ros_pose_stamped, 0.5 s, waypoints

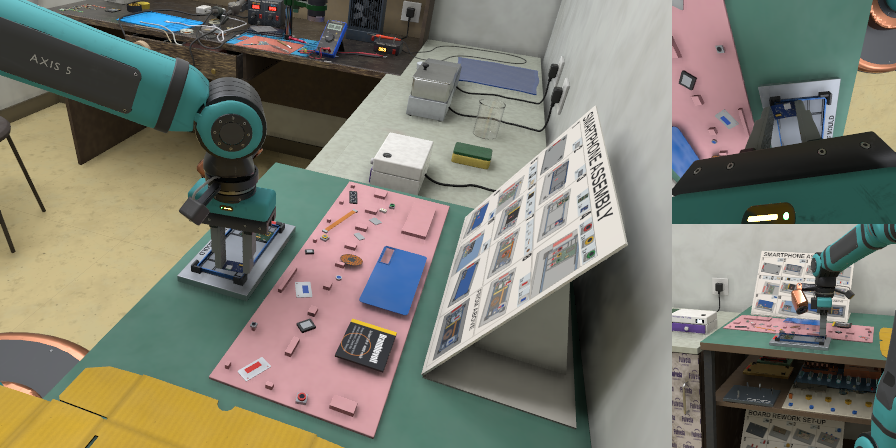R 458 224 46, 0 -1 -100, -99 -14 0, 31. Camera 749 -311 523, -21 81 -55, 95 31 9
pose: {position: {x: 0.4579, y: 0.2244, z: 0.0458}, orientation: {x: 0.754, y: -0.657, z: 0.003, w: 0.002}}
gripper: {position: 0.0313}

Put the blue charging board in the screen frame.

pose: {position: {x: 0.4386, y: 0.2300, z: 0.0418}, orientation: {x: 0.715, y: -0.699, z: 0.003, w: 0.002}}
gripper: {position: 0.0292}
